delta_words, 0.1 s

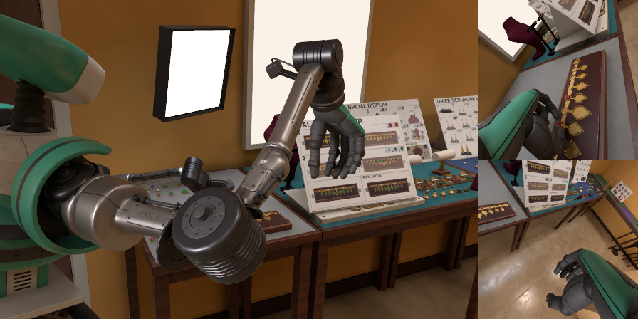R 162 262 747, -13 98 -13, 70 19 69, 36, tips 15 21 124, 21 72 125, 4 72 125, -12 73 122, -27 75 109. L -51 569 1150, 3 100 6, -47 6 -88, 6, tips 17 -31 107, 18 -59 109, 6 -45 63, -10 -42 56, -22 -42 51. Base. Camera 600, 1 31 95, 100 -2 0

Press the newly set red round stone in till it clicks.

R right 0 close 1t500500500i500501500l500500500 L up 6 open 2t500500499i499496500m500500506r500501503l500501503 B500500500
